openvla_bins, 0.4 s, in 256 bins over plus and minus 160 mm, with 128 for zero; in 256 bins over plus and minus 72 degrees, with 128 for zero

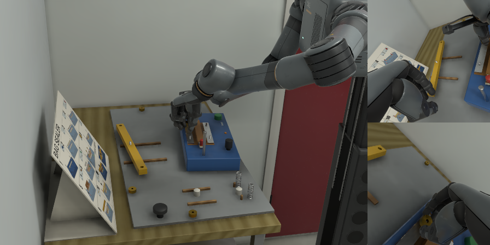R 17 -5 1727, -3 90 43, -38 -41 83, 16, tips 16 31 123, 25 65 125, 6 62 124, -13 42 57. L 9 9 1430, -2 90 44, 84 26 -48, 12, tips 16 -33 124, 25 -61 125, 6 -61 124, -13 -40 67. Base. Camera 840, 3 -90 -44

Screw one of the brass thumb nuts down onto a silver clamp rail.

126 127 128 128 128 128 4 129 127 129 128 128 128 128 130 129 128 129 128 128 128 128 128 128 128 33 128 128 128 128 128 128 128 128 128 128 128 128 128 128 128
